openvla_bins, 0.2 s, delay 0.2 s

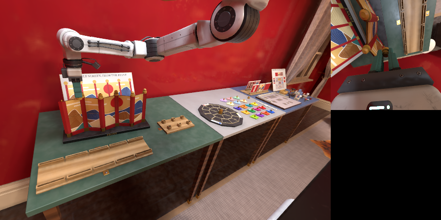R -393 -74 686, -12 88 47, 46 47 -76, 18. Base. Camera 570, 13 -87 -47

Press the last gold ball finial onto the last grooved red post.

110 122 124 128 128 128 0 128 128 128
